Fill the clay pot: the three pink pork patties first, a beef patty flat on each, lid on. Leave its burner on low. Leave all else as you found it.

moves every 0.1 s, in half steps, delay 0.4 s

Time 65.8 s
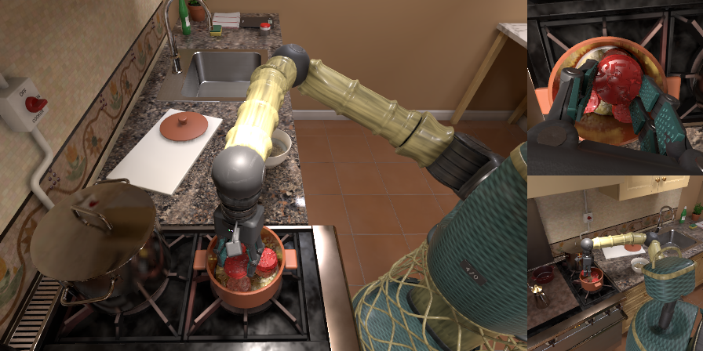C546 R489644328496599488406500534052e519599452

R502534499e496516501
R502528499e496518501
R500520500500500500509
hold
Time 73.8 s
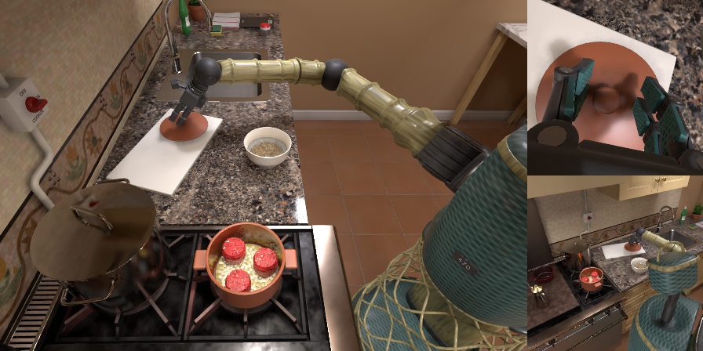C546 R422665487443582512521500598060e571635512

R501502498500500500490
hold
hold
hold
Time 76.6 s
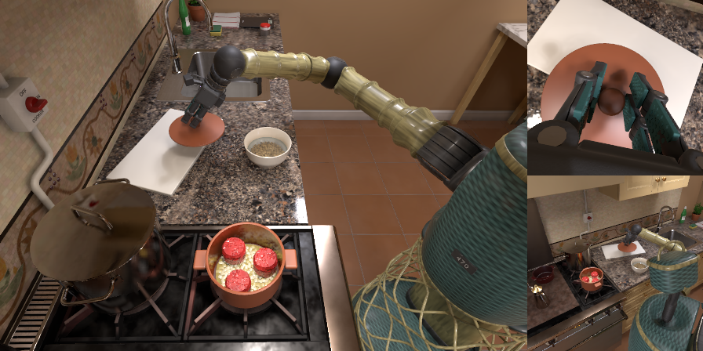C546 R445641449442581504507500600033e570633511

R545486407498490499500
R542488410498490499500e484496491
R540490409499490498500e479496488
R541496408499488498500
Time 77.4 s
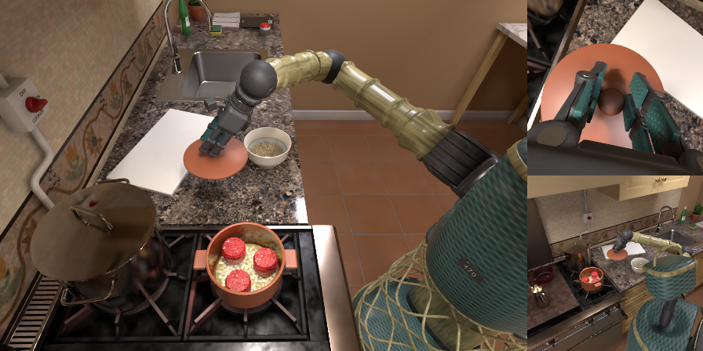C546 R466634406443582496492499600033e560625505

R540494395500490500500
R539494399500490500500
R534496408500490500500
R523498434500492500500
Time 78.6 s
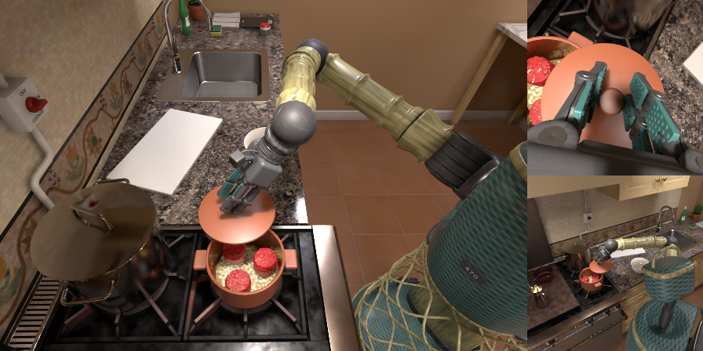C546 R483633359444582485475500597033e539608484

R504494501
hold
hold
hold
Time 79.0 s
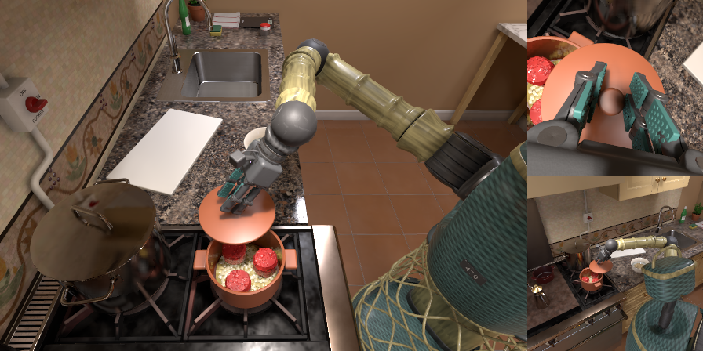C546 R483633359444582485475500597033e539608484

R505498481
R511500461
R515502438
R518502420
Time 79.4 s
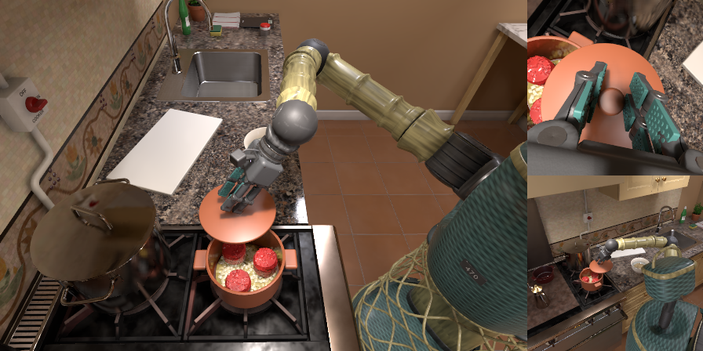C546 R484633360444582485475500597033e539608485

R519502416
R519504424
R515508448e472488453
R510514472
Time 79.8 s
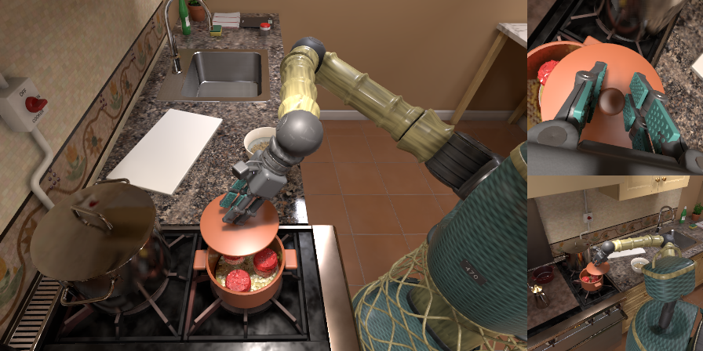C546 R486634350444582486475500597033e535604479

R505522489
R503524497
R502522499
R502520501
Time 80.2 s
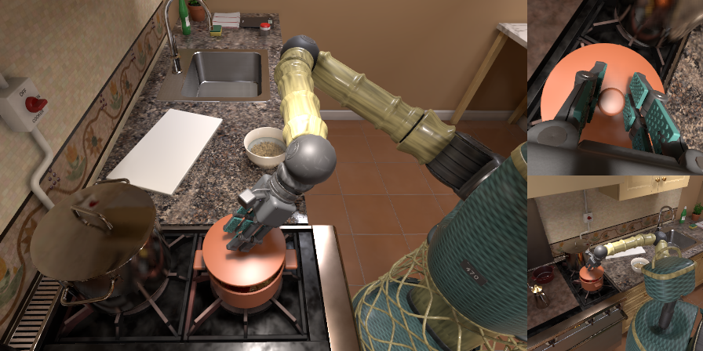C546 R489636336444582486475500597033e527598465

R502512501
hold
hold
R500508500501500498519
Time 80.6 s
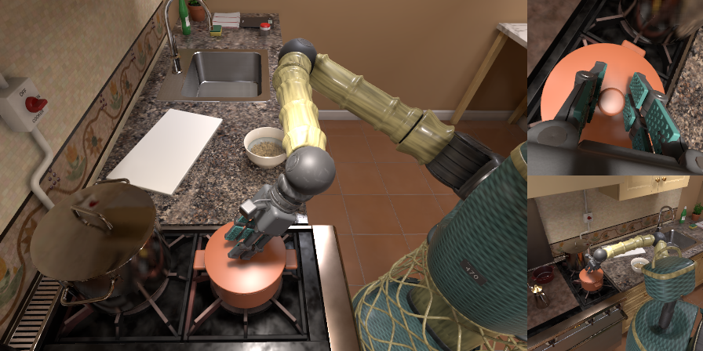C546 R489641335444582485475500597033e526600464

hold
hold
hold
hold
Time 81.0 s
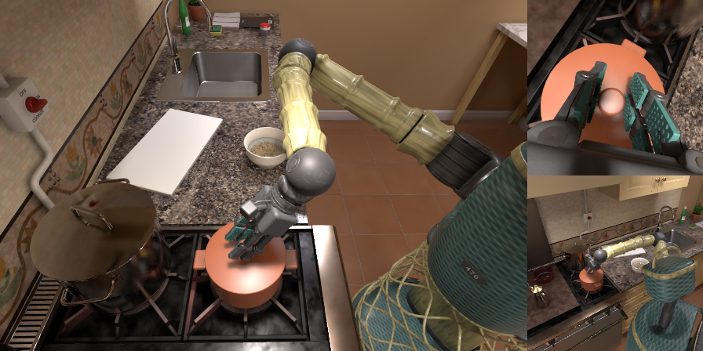C546 R490641335444582485475500597033e526600464

R501498498
hold
hold
R504486499
R508470500
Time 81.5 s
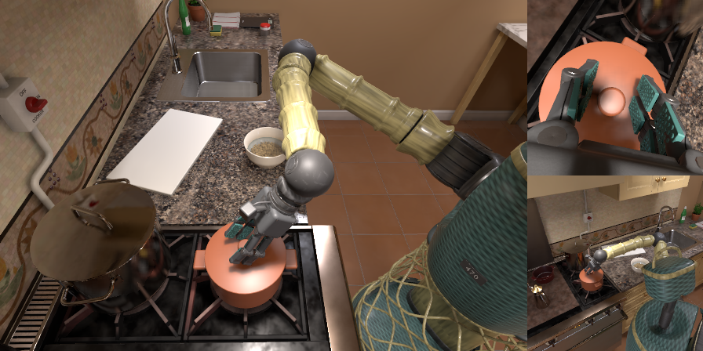C546 R489642335445582485475500597052e525601464

R514452502
R515442504
R512450503
R508466500
R504482499
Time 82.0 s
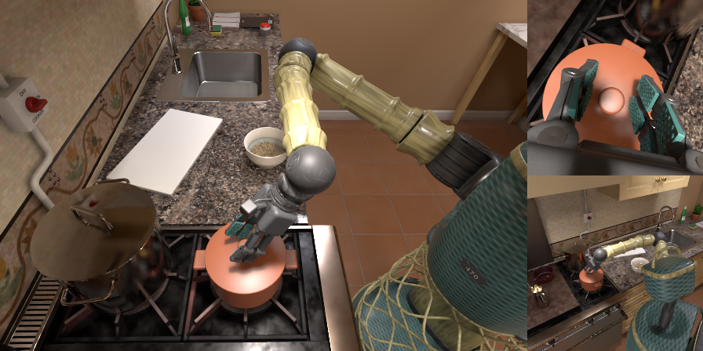C546 R490639335445582485475500597052e526599464

hold
hold
hold
B498500500
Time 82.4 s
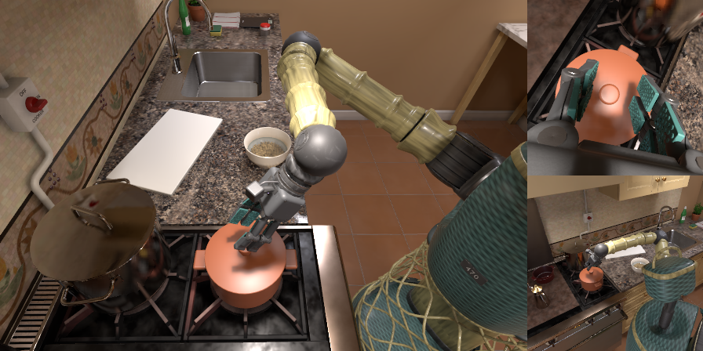C546 R493629336445582485475500597052e528595465

B491500500
B480500500
B468500501
B458500501
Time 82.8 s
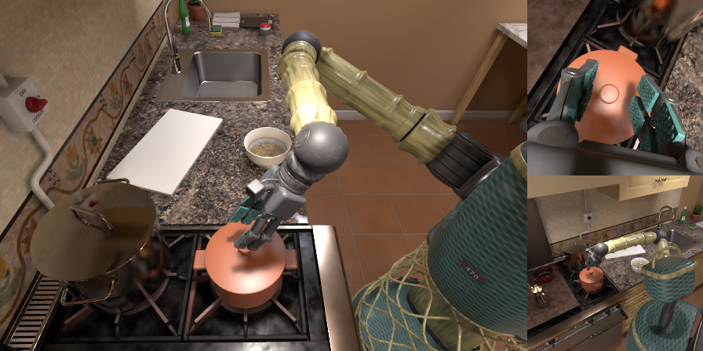C546 R493628336445582486475500597052e528595465

B451500501
B444500501
B438500501
B434500501
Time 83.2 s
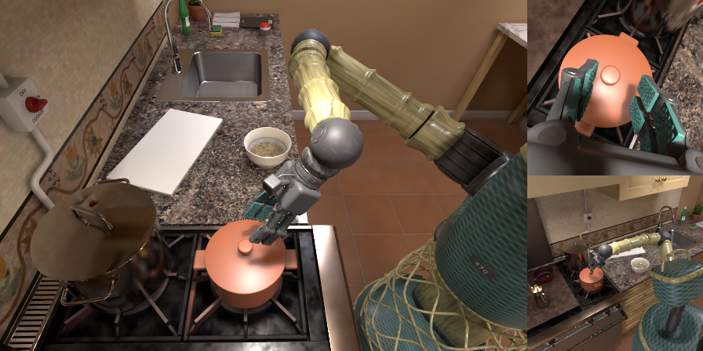C546 R502629340445582485475500597052e535595468

B434500501
B434500501
B436500501
B441500500
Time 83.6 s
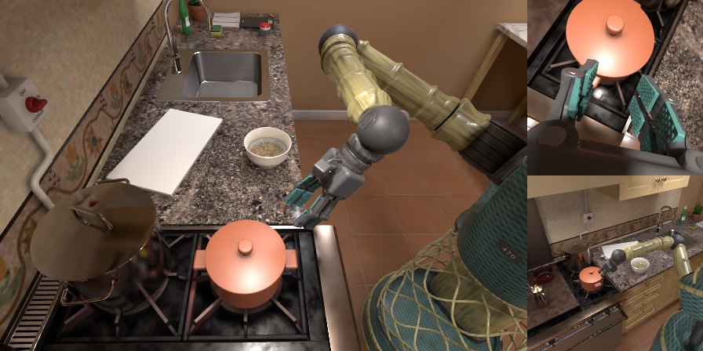C546 R525629350445582485475500597052e557595477

B447500500
B454500500
B464500500
B473500500
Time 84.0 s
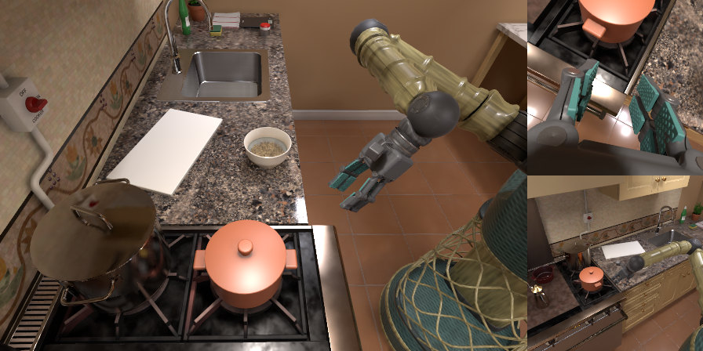C546 R551628362445582485474500597052e582595489

B484500501
hold
hold
hold
